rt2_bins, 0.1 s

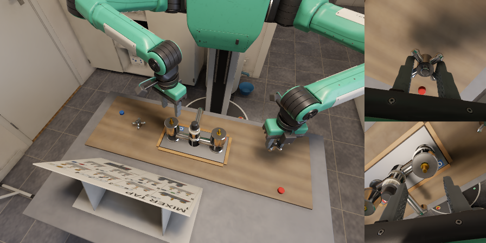R 576 -89 191, 0 0 -100, -42 -91 0, 54. L 571 278 111, 0 0 -100, -33 94 0, 32. Base. Camera 993 107 730, -56 -21 -80, -30 95 -4

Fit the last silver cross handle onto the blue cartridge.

0 127 111 121 128 128 128 131 129 111 137 128 128 142 203 128 128 128
